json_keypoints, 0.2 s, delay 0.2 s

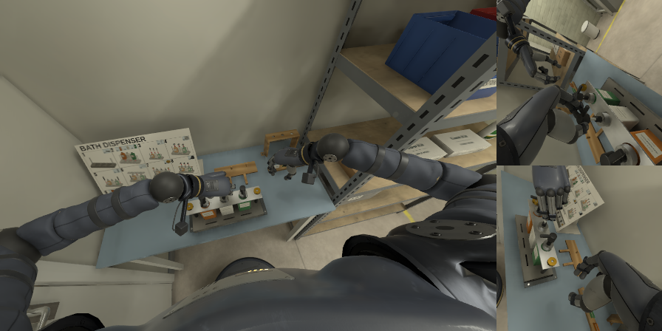R 405 -205 217, 0 0 -100, 71 70 0, 34, tips 15 22 124, 24 71 126, 7 71 125, -10 40 66, -22 39 60. L 397 11 199, 41 -7 -91, 11 99 -2, 14, tips 16 -31 124, 24 -60 125, 6 -59 125, -11 -43 56, -22 -42 51. Base. Camera 121 -17 729, 56 -13 -82, -23 -97 0
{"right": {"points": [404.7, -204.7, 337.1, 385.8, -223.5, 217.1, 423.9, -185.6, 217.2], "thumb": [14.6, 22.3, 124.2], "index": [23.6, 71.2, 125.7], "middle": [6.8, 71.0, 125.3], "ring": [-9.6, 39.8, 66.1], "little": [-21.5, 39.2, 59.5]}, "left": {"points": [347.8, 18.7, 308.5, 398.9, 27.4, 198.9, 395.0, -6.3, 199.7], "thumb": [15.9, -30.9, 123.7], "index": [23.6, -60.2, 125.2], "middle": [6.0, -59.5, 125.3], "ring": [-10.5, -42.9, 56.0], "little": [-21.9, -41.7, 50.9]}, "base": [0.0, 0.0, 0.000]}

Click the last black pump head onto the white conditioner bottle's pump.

{"right": {"points": [404.6, -204.7, 337.1, 385.6, -223.5, 217.1, 423.8, -185.6, 217.1], "thumb": [14.7, 22.4, 124.3], "index": [23.6, 71.6, 125.7], "ring": [-9.6, 39.8, 66.2], "little": [-21.2, 39.3, 59.0]}, "left": {"points": [347.3, 19.5, 300.7, 398.5, 21.1, 191.7, 396.2, 1.3, 192.2], "thumb": [17.6, -48.2, 117.8], "index": [22.2, -49.9, 121.3], "middle": [6.0, -51.3, 122.2], "ring": [-9.9, -42.4, 55.7], "little": [-21.4, -41.7, 50.8]}}
